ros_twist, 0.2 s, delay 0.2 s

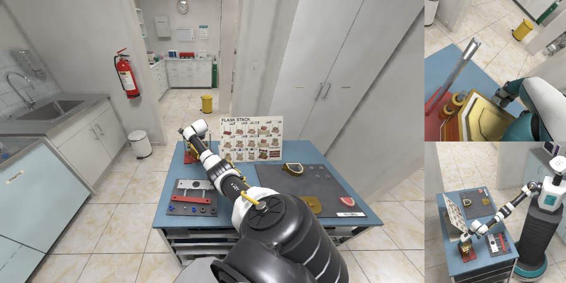R 582 -570 967, 1 0 -100, 75 -66 1, 79, tips 15 -1 125, 24 92 126, 6 93 125, -10 42 59, -22 41 54. Base. Head -51 38. Camera 47 -72 1558, 50 -61 -62, -77 -63 0

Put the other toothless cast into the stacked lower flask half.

twist: {linear: {x: -0.022, y: 0.002, z: 0.138}, angular: {x: 0.01, y: 0.01, z: 0.04}}
gripper: {position: 0.058}
thumb: {thumb_x: 0.003, thumb_y: 0.067, thumb_z: 0.003}
index: {index_x: -0.002, index_y: -0.033, index_z: 0.000}
middle: {middle_x: 0.000, middle_y: -0.045, middle_z: -0.003}
ring: {ring_x: 0.000, ring_y: 0.001, ring_z: -0.016}
little: {little_x: 0.000, little_y: 0.000, little_z: -0.014}
cmd_vel: {linear: {x: 0.000, y: 0.000}, angular: {z: 0.00}}
head: {pan: 0.00, tilt: 0.00}
